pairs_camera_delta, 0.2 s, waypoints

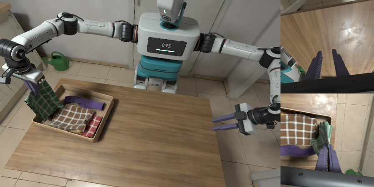R -506 -9 690, -26 53 80, -93 -36 -7, 3. L 381 159 723, -53 36 77, -17 84 -51, 31. Base. Camera 800, 6 -59 -80

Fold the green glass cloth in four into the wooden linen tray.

R: position x=+13 y=+11 z=+7 rotation rx=+0.6 ry=-1.7 rz=+1.3 grip=-3 | L: position x=+0 y=-1 z=-1 rotation rx=+0.1 ry=-0.5 rz=+0.3 | base forward=+0 left=+0 turn_left=+0.0
